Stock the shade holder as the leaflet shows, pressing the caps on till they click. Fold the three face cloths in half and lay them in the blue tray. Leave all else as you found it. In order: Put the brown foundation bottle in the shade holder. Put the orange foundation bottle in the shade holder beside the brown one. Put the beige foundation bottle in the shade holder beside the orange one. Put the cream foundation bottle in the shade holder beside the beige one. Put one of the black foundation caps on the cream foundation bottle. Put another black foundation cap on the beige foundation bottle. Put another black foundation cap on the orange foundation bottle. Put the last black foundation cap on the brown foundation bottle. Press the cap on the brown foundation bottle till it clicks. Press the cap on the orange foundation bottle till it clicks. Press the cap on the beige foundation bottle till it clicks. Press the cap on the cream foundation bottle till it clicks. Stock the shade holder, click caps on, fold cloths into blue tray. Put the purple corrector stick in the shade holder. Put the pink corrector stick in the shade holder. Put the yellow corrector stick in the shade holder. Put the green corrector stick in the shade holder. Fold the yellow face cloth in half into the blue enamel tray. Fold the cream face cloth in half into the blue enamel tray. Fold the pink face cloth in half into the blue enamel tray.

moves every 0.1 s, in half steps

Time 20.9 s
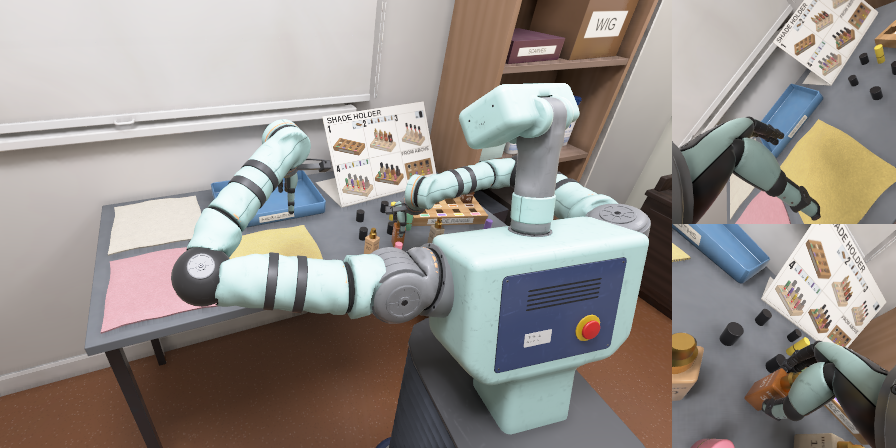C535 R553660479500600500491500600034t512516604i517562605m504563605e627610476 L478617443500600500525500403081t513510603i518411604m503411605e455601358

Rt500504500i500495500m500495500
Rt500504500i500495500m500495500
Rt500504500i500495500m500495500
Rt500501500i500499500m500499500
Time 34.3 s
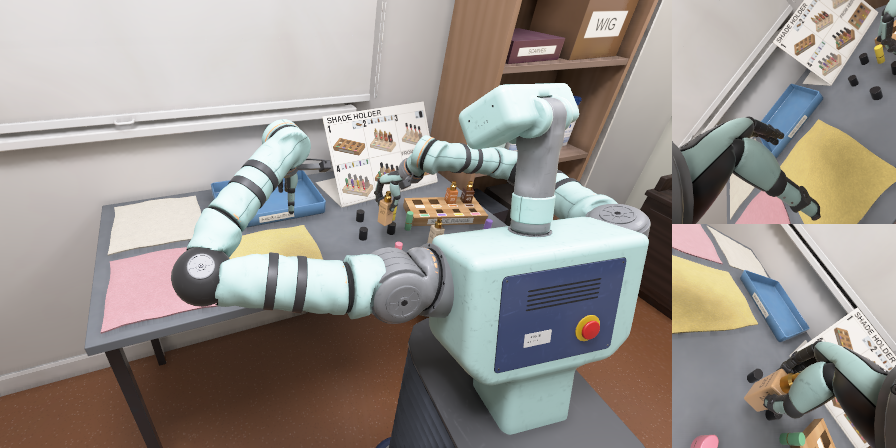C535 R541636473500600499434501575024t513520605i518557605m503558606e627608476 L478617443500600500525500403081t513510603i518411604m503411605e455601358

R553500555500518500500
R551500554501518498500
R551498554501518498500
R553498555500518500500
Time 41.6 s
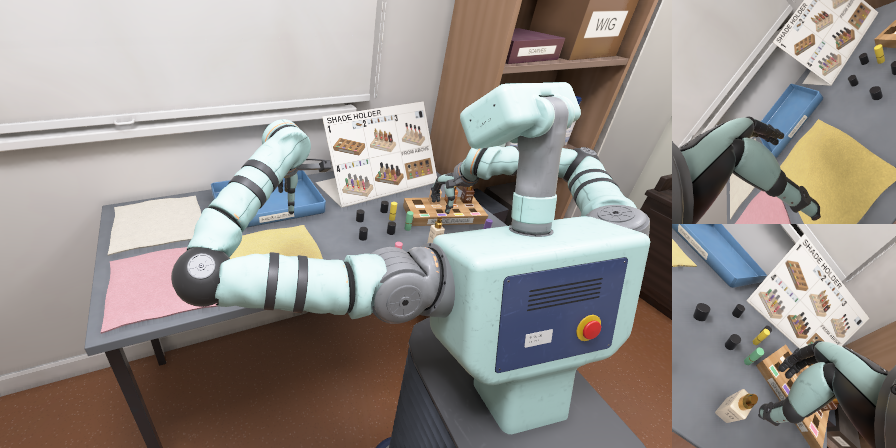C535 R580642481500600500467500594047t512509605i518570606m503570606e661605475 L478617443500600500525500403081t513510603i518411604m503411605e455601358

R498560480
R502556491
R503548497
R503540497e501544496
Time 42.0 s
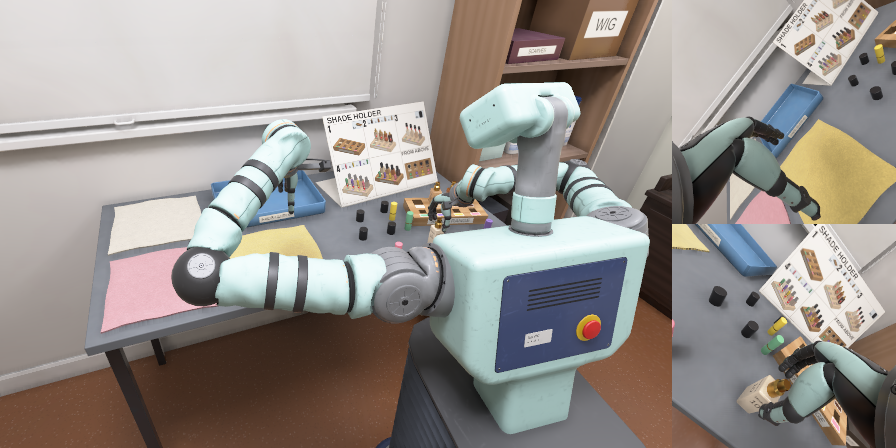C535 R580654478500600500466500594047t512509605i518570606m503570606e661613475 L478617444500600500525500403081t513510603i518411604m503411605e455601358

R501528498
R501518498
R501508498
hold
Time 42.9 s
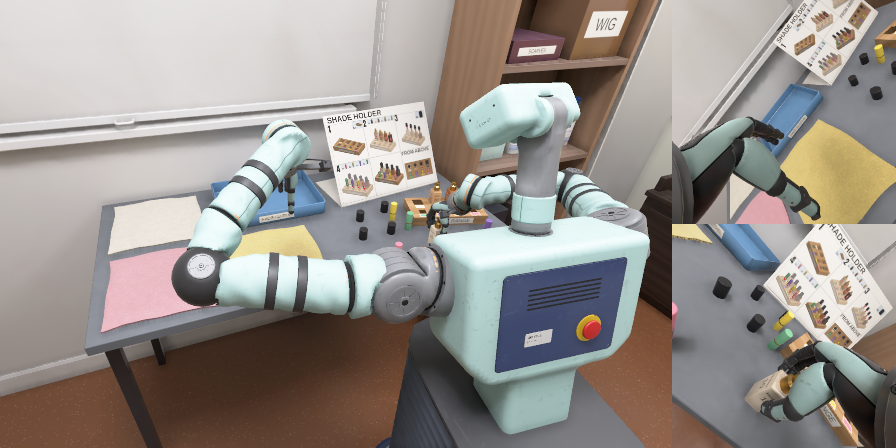C535 R580660478500600500466500594040t513513605i518567606m503566606e661619475 L478617443500600500525500403081t513510603i518411604m503411605e455601358

Rt500504500i500495500m500494500
Rt500504500i500494500m500494500
Rt500504500i500494500m500494500
Rt500504500i500494500m500494500
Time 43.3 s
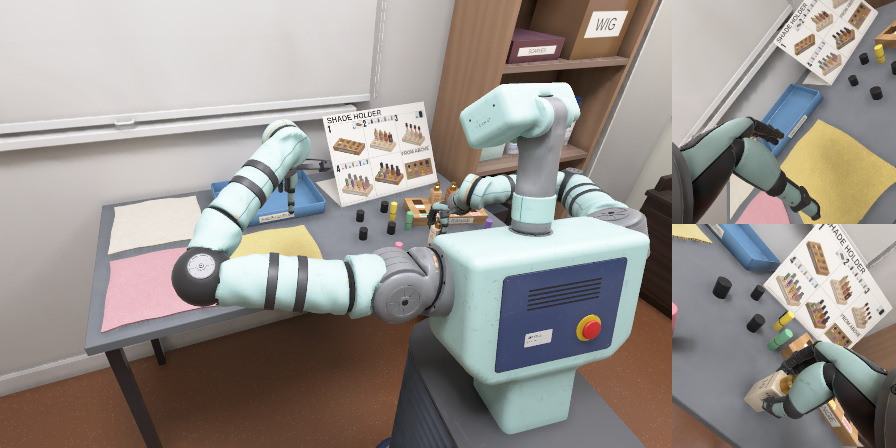C535 R580660478500600500466500594028t513518605i518559606m503558606e661618475 L478617443500600500525500403081t513510603i518411604m503411605e455601358

Rt500505500i500494500m500498500
R503498497t500500499i500493500m500499499
Rt500506499i500496499m500496499
Rt501513497i499493497m500494498
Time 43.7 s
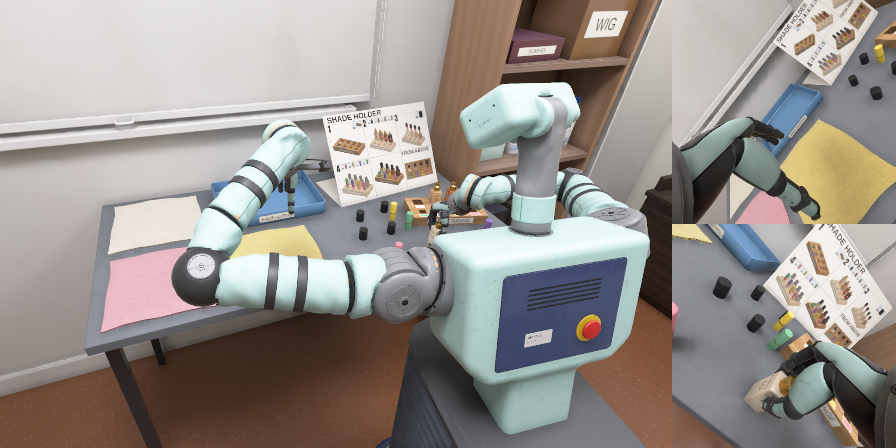C535 R580660478500600500466500594027t513517605i518556606m503557606e661618475 L478617443500600500525500403081t513510603i518411604m503411605e455601358

Rt502519495i499490496m500493497
Rm501494498
Rm501493498
Rt501517496
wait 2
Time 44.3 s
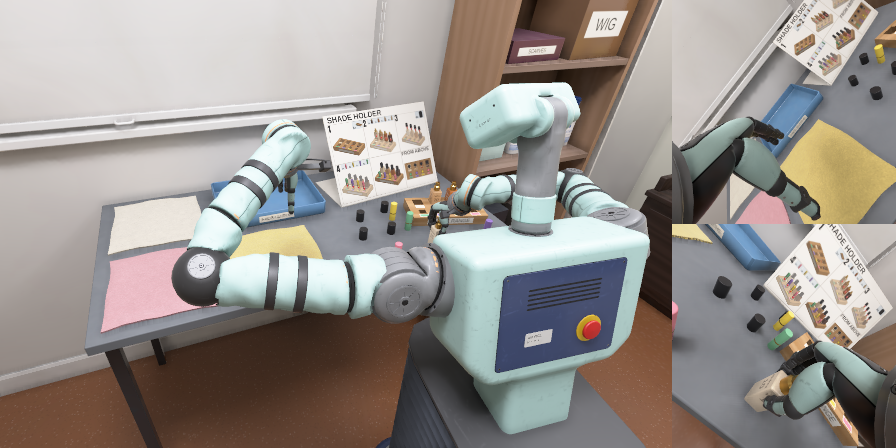C535 R580660478500600500466500594024t513519604i517556605m504556606e661619475 L478617443500600500525500403081t513510603i518411604m503411605e455601358

R501484498
R501472498
R501462498
R501452498
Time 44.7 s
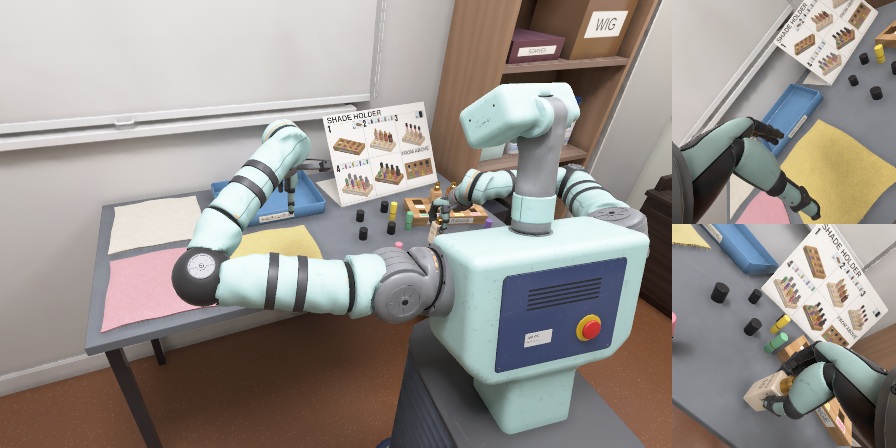C535 R580655478500600500466500594024t513519604i517556605m504556606e661615475 L478617444500600500525500403081t513510603i518411604m503411605e455601358

R503444500
R502442507
R500454531500504500500
R498470556500508500500
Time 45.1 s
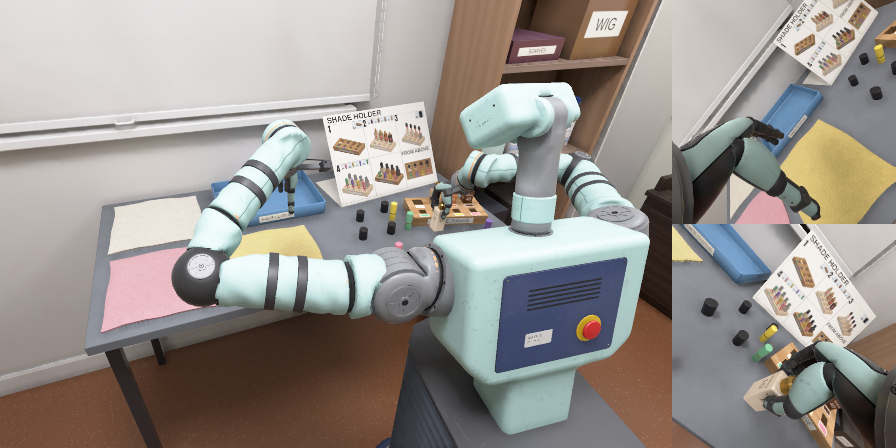C535 R580645480500600500466500594024t513519604i517556605m504556606e661607476 L478617443500600500525500403081t513510603i518411604m503411605e455601358

R496484567500510500500
R496496573502512501500
R497500576502512501500
R495502574502512501500e482526503
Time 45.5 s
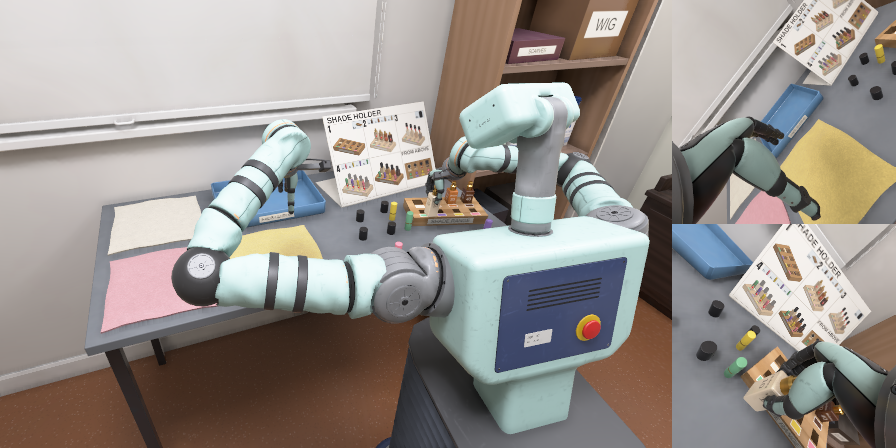C535 R578643496500600499474501597024t513519604i517556605m504556606e659608476 L478617444500600500525500403081t513510603i518411604m503411605e455601358

R495502574502510501500
R496502573502510501500
R496500570503510500500
R497500566503510500500
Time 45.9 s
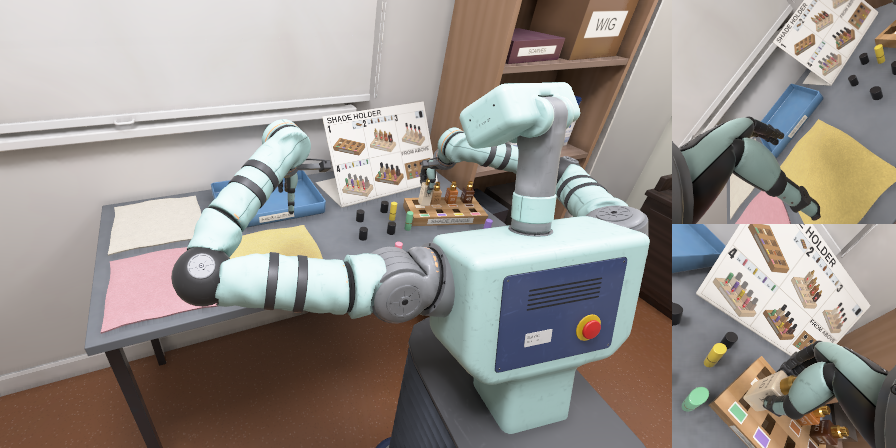C535 R576644514500600499483501599024t513519604i517556605m504556606e653611477 L478617444500600500525500403081t513510603i518411604m503411605e455601358

R498502558502510501500
R498506548502510501500
R497512534
R499518520
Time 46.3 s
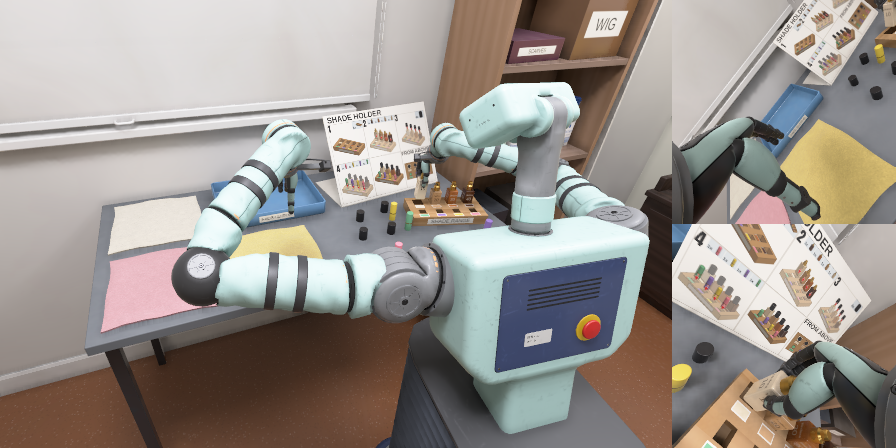C535 R575645525500600498489502599024t513519604i517556605m504556606e648613477 L478617444500600500525500403081t513510603i518411604m503411605e455601358

R501520508
R504516501
R503506497
hold
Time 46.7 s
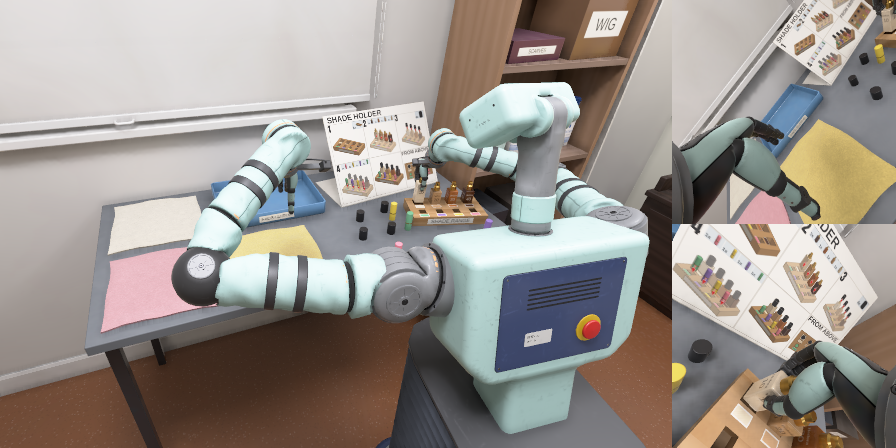C535 R575650527500600499489501599024t513519604i517556605m504556606e648615477 L478617444500600500525500403081t513510603i518411604m503411605e455601358

hold
hold
R502500501500498497500
R502502501498496493500
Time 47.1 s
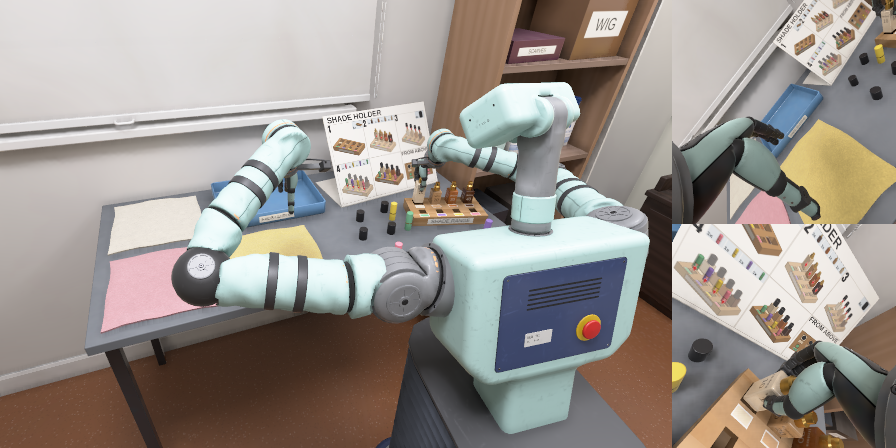C535 R575650527501600499489501599024t513519604i517556605m504556606e647615477 L478617443500600500525500403081t513510603i518411604m503411605e455601358

R502502501
R501502498
R503500497
R503500497
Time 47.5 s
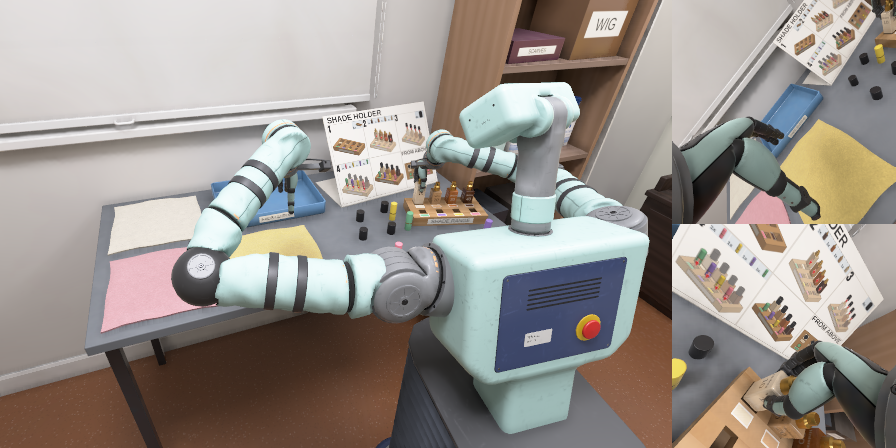C535 R575651527503600498488502599024t513519604i517556605m504556606e647615477 L478617444500600500525500403081t513510603i518411604m503411605e455601358

R501504498
R501506498
R501508498
R503512497
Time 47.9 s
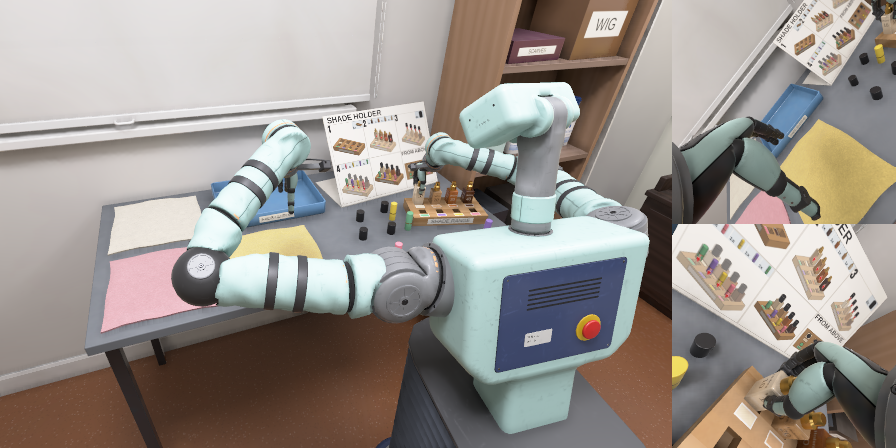C535 R575654527503600498488502599024t513519604i517556605m504556606e646617477 L478617444500600500525500403081t513510603i518411604m503411605e455601358

R504512498
R503510500
R501508498t500517495i500490497
R503506497
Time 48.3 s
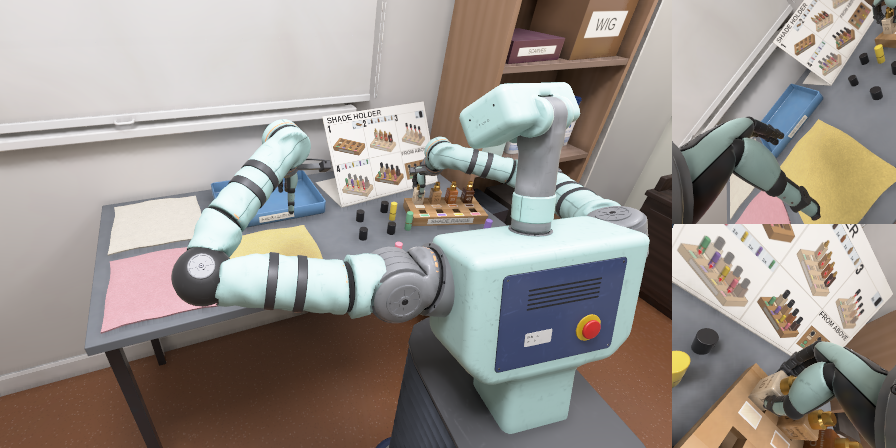C535 R575656527503600498488502599024t513519604i517556605m504556606e646618477 L478617444500600500525500403081t513510603i518411604m503411605e455601358

R504502498
R504500498
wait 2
Rt500513497i500493498m500495498
Rt500504499i500497499m500498499
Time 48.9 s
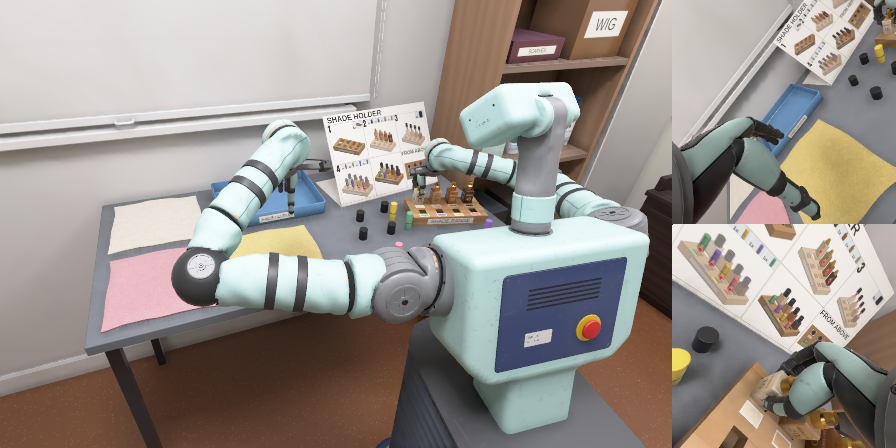C535 R575657527503600498488502599025t512518604i518557605m504557606e647619477 L478617443500600500525500403081t513510603i518411604m503411605e455601358

Rt500499500i500501500m500501500
Rt500499500i500501500m500501500
Rt500499500i500502500m500502500
Rt500498500i500502500m500502500
Rt500495500i500506500m500507500
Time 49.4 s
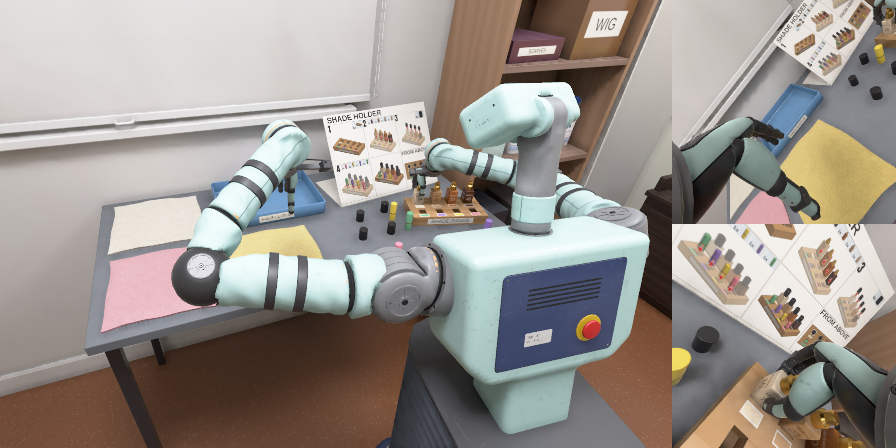C535 R575657527503600498488502599030t512516604i518559605m504559606e647619477 L478617443500600500525500403081t513510603i518411604m503411605e455601358

Rt500492500i500509500m500509500
Rt500495500
hold
hold
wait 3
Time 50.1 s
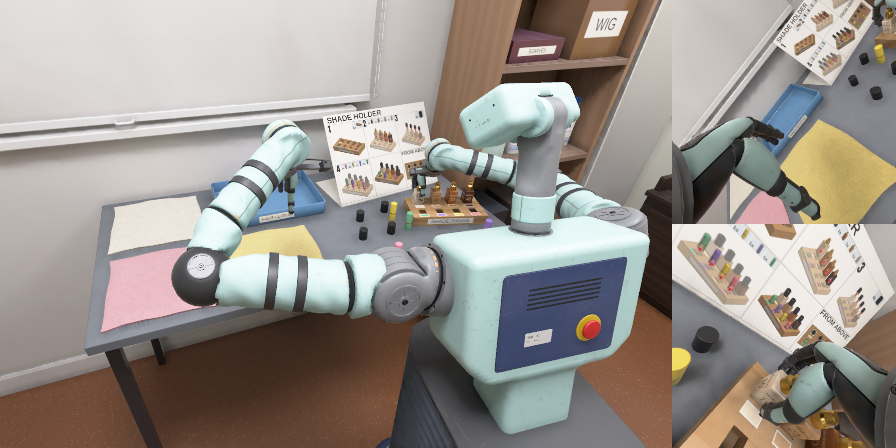C535 R575657527503600498488502599045t512510604i518568605m504568606e647619477 L478617443500600500525500403081t513510603i518411604m503411605e455601358

R501486498
R501472498
R503462497
R503456497
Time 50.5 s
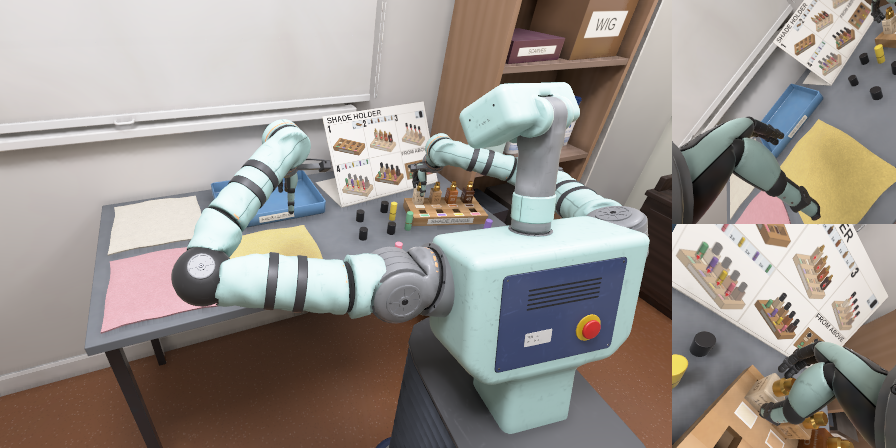C535 R575653527503600499488502599045t512510604i518568605m504568606e647616477 L478617444500600500525500403081t513510603i518411604m503411605e455601358

R498448499
R491446498
R473454495500508500500
R454466493502518501500
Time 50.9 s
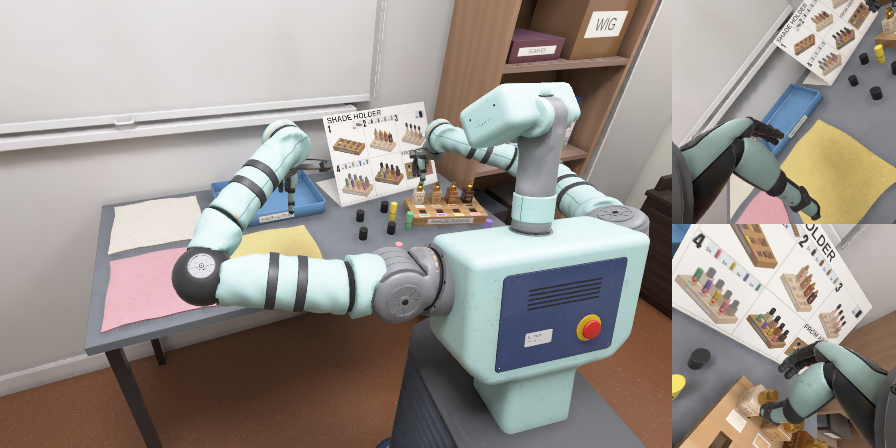C535 R572642527503600498490502599045t512510604i518568605m504568606e642611477 L478617443500600500525500403081t513510603i518411604m503411605e455601358

R440484491502524501500
R430498490503526503500
R430506490503526503500
R434514489503524503500
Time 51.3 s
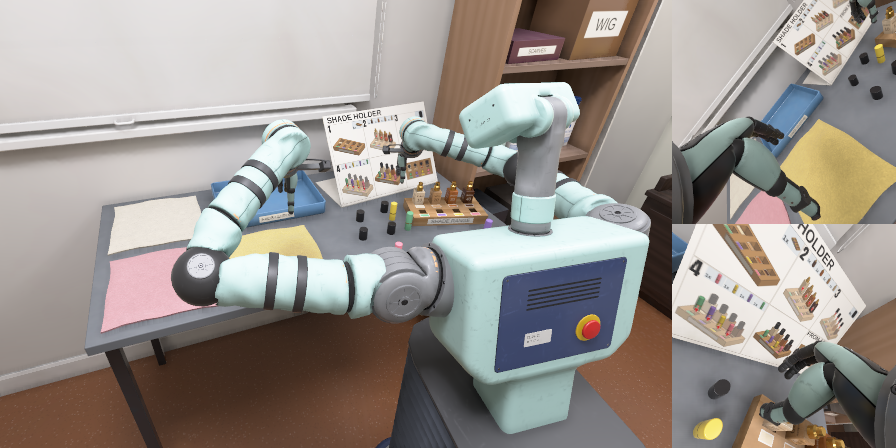C535 R557642525501600499509501600045t512510604i518568605m504568606e624608475 L478617444500600500525500403081t513510603i518411604m503411605e455601358

R448532490503518503500
R465550494503512503500
R484560497
R497560497
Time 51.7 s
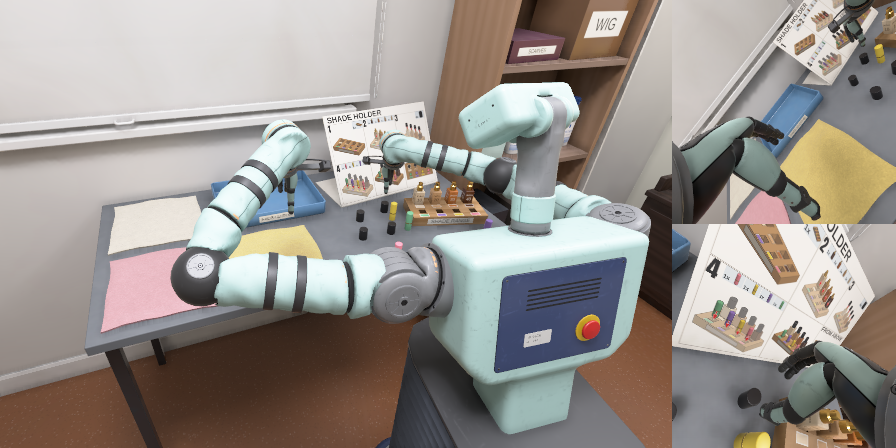C535 R548652524500600500519500598045t512510604i518568605m504568606e613612471 L478617443500600500525500403081t513510603i518411604m503411605e455601358

R503554497
R503546497
R503538497
R503530497
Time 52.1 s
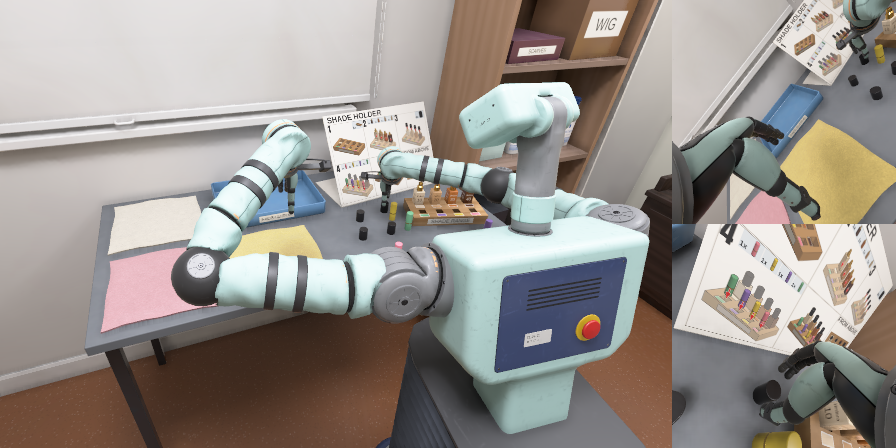C535 R548663524500600500519500598045t512510604i518568605m504568606e612618470 L478617443500600500525500403081t513510603i518411604m503411605e455601358

R503522497
R504514498
R504506498
hold
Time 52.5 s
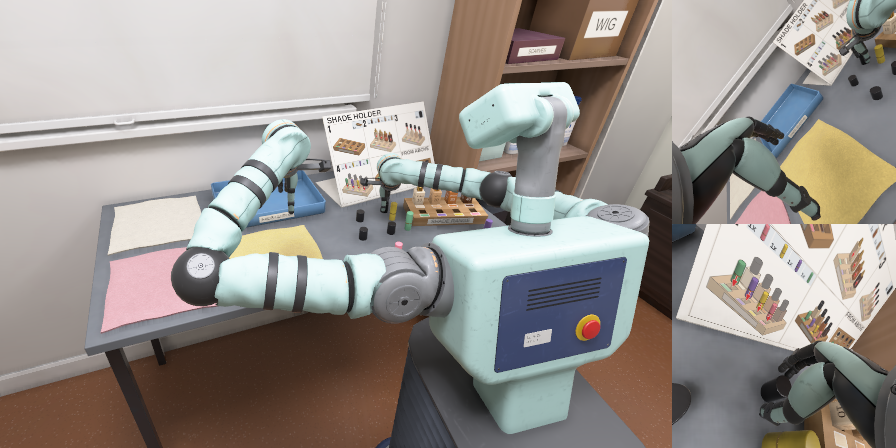C535 R548668524500600500519500598045t512510604i518568605m504568606e612620470 L478617443500600500525500403081t513510603i518411604m503411605e455601358

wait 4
R505496497
hold
hold
hold
Rt500506500i500495500m500494499
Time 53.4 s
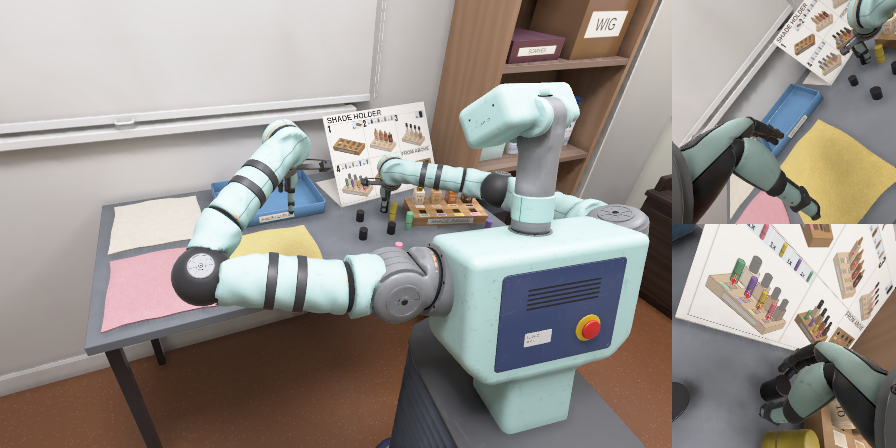C535 R548668524500600500519500598045t512510604i518568605m504568606e613620470 L478617443500600500525500403081t513510603i518411604m503411605e455601358

hold
Rt500506500i500495500m500494499
Rt500504500i500495500m500495500
Rt500504500i500495500m500496500
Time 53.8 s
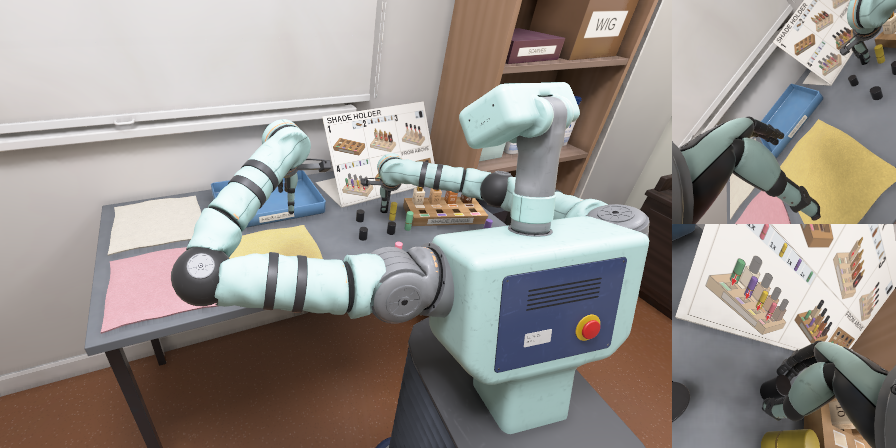C535 R548668524500600500519500598032t512516604i518562605m504561605e613620470 L478617443500600500525500403081t513510603i518411604m503411605e455601358

Rt500504500i500495500m500496500
Rt500504500i500495500m500496500
Rt500504500i500495500m500496500
Rt500504500i500495500m500496500
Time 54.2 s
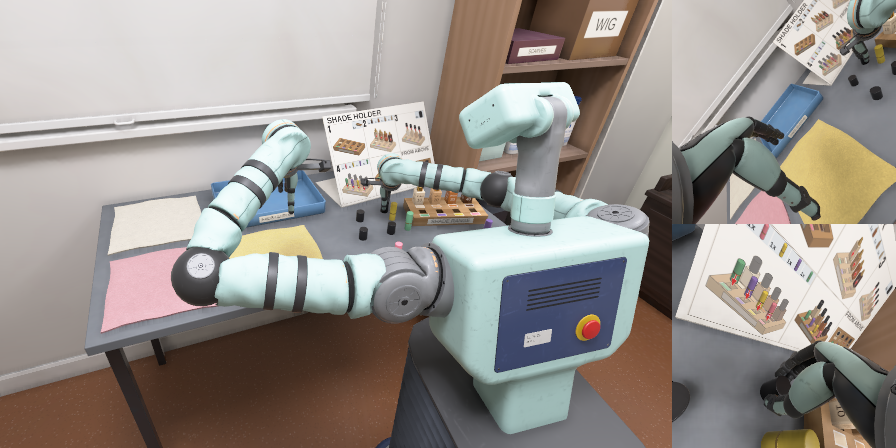C535 R548668524500600500519500598023t513520604i518556605m504557605e613620470 L478617443500600500525500403081t513510603i518411604m503411605e455601358

Rt500499500i500495500m500496500
Rt500505499i499497499m500499500
Rt501516496i499492497m500497498
Rt503526491i499487495m500494497
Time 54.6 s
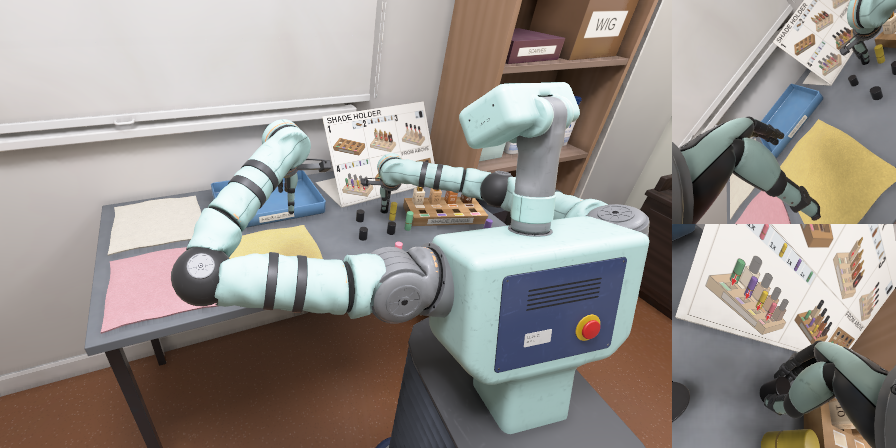C535 R548668524500600500519500598019t512522604i518553605m504555605e613620470 L478617443500600500525500403081t513510603i518411604m503411605e455601358

Rt503526490i499485494m500492496
Rt502517494i499489496m500494497
Rt501515495
hold
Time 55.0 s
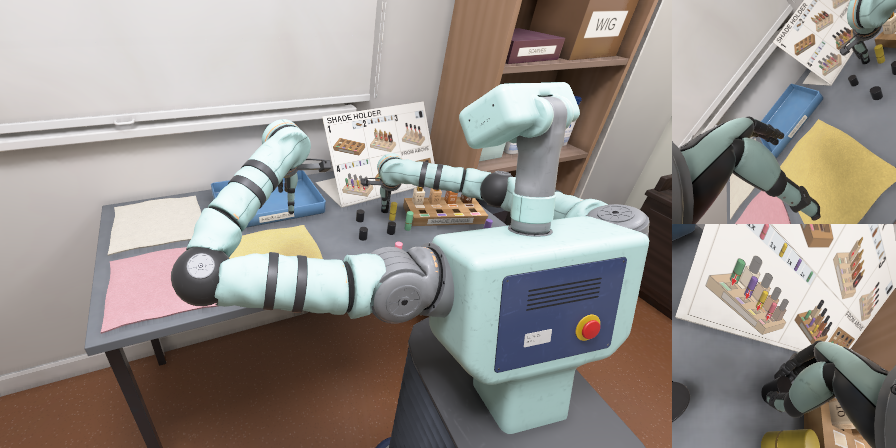C535 R548668524500600500519500598017t513524604i517553605m503555605e613620470 L478617443500600500525500403081t513510603i518411604m503411605e455601358

Ri500490496m501494498
hold
R503490497
R503480497
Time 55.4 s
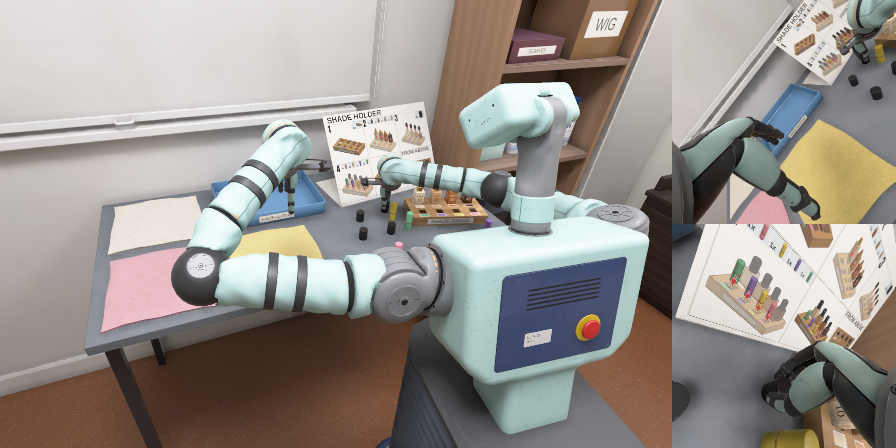C535 R548667524500600500519500598017t512524604i518553605m504555605e613620470 L478617444500600500525500403081t513510603i518411604m503411605e455601358

R503472497e496482502
R503464497e496478502
R503454497e496478502
R504448498e496476502
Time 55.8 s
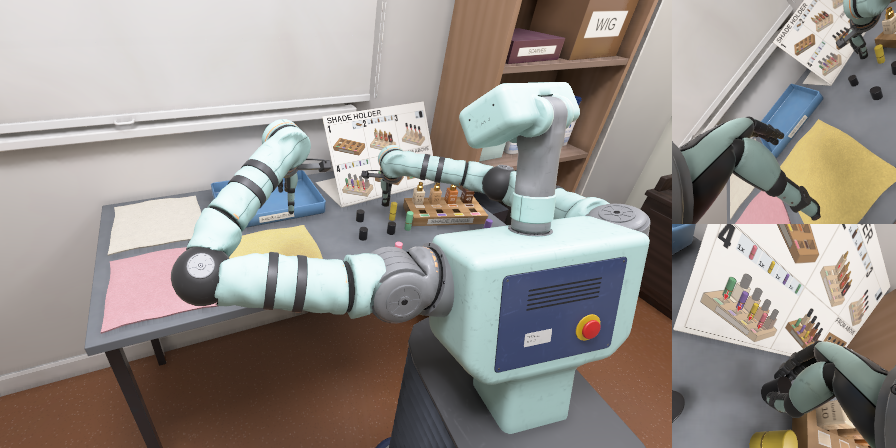C535 R548660524500600500519500598017t512524604i518553604m504555605e613616471 L478617443500600500525500403081t513510603i518411604m503411605e455601358

R504442498e493474502
R503436497e492470501
R503432497
R507430498
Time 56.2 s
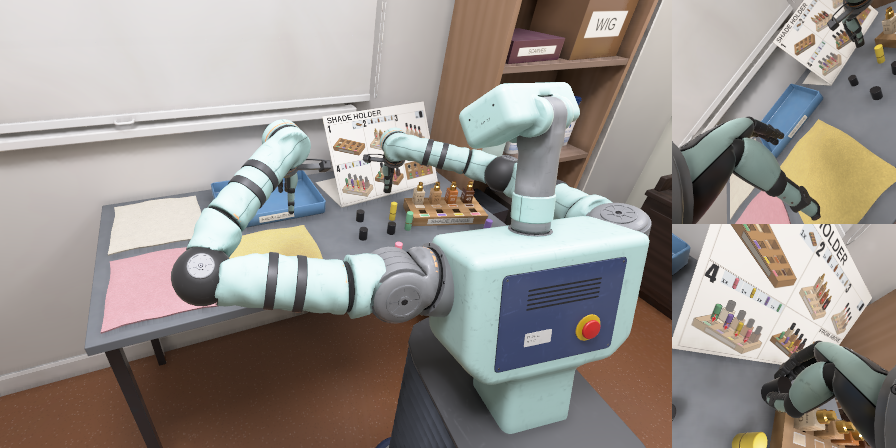C535 R548647524500600500519500598017t512524604i518553604m504555605e613609471 L478617444500600500525500403081t513510603i518411604m503411605e455601358

R520436498500496500500
R537446500500490500500
R553464503500484500500t502517495i499490497m500493498
R563482503500480500500t502520493i499488496m500492497
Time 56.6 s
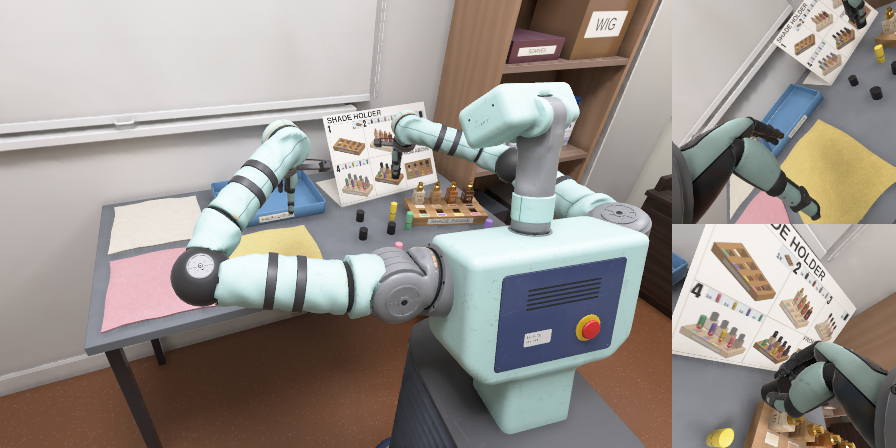C535 R555636525500600501512499599017t512524604i518553605m504555605e622605475 L478617443500600500525500403081t513510603i518411604m503411605e455601358

R566494503498480499500t502522492i499486495m500491497
R566500503498480499500t503523491i499485494
R560500503499482502500
R551500501499484502500
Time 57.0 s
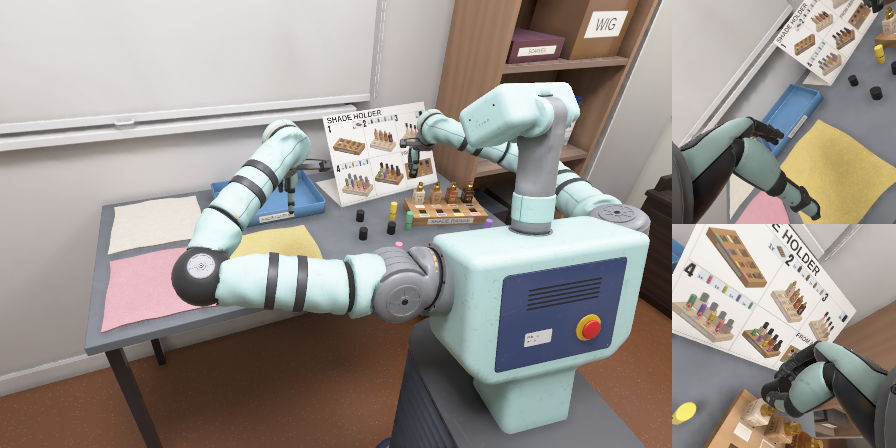C535 R568636526500600500497500600016t512524604i518552605m503555605e639608477 L478617443500600500525500403081t513510603i518411604m503411605e455601358

R541504501498488499500
R531510500498492499500t502520493i499488496m501492497
R520514498t502517494i500489496m501493497
R508514499500498500500t501515495i500491497
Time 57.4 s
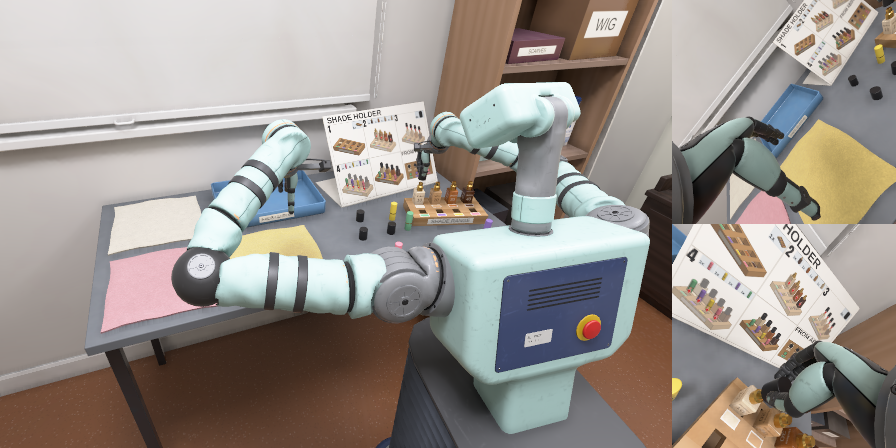C535 R575638526500600500490500599017t513524604i517553605m503555605e647610477 L478617443500600500525500403081t513510603i518411604m503411605e455601358

R503508500
R503502497
hold
hold
